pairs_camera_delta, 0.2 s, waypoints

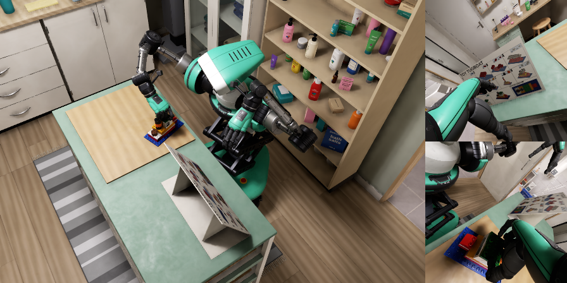R -235 -121 1772, -3 61 79, 79 50 -36, 36, tips 16 12 112, 15 81 111, 6 45 63, -10 43 56, -22 42 51. L 88 -22 1482, -2 64 77, 66 -58 49, 96, tips 15 12 123, 21 -106 124, 4 -106 125, -13 -107 122, -28 -104 102. Base. Camera 1412, 1 -63 -78

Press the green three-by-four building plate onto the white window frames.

R: position x=+0 y=+7 z=+8 rotation rx=+0.1 ry=+0.0 rz=+0.1 grip=-15 thumb thumb_x=+1 thumb_y=+16 thumb_z=-3 index index_x=+2 index_y=-14 index_z=-4 middle middle_x=+0 middle_y=+0 middle_z=+1 ring ring_x=+0 ring_y=+0 ring_z=+1 little little_x=+0 little_y=+0 little_z=+0 | L: position x=+0 y=+1 z=+0 thumb thumb_x=+0 thumb_y=+0 thumb_z=+0
